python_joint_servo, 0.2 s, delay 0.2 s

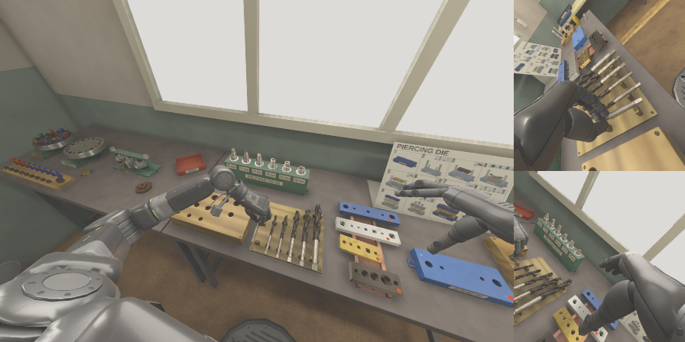R joints 90 85 -78 136 -100 42 -150, 386 -208 314, 24 29 -93, 81 46 36, 96, tips 15 -12 123, 21 106 124, 4 106 125, -13 107 122, -28 104 102. L joints 34 47 -41 107 83 -68 -49, 405 153 77, 10 -6 -99, -9 99 -7, 2, tips 15 -37 124, 25 -54 126, 6 -56 125, -9 -40 60, -21 -40 54. Torso joints 373. Base. Head 21 41. Camera 71 30 626, 70 28 -65, 36 -93 0
right.servo_j([1.565, 1.478, -1.360, 2.369, -1.754, 0.735, -2.610])
right.gripper.move(0.096)
right.move_thumb(0.015, -0.012, 0.123)
right.move_index(0.021, 0.106, 0.124)
right.move_middle(0.004, 0.106, 0.125)
right.move_ring(-0.013, 0.107, 0.122)
right.move_little(-0.028, 0.104, 0.102)
left.servo_j([0.589, 0.817, -0.713, 1.865, 1.440, -1.189, -0.850])
left.gripper.move(0.002)
left.move_thumb(0.015, -0.037, 0.124)
left.move_index(0.025, -0.054, 0.126)
left.move_middle(0.006, -0.056, 0.125)
left.move_ring(-0.009, -0.040, 0.060)
left.move_little(-0.021, -0.040, 0.054)
torso.move(0.373)
base.move(0.000, 0.000, 0.000)
head.move(0.373, 0.711)

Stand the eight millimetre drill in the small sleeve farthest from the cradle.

left.servo_j([0.618, 0.938, -0.645, 1.987, 1.269, -1.122, -0.794])
left.gripper.move(0.000)
left.move_thumb(0.017, -0.052, 0.119)
left.move_index(0.022, -0.045, 0.122)
left.move_middle(0.006, -0.050, 0.123)
left.move_ring(-0.009, -0.041, 0.057)
left.move_little(-0.021, -0.040, 0.052)
head.move(0.375, 0.711)
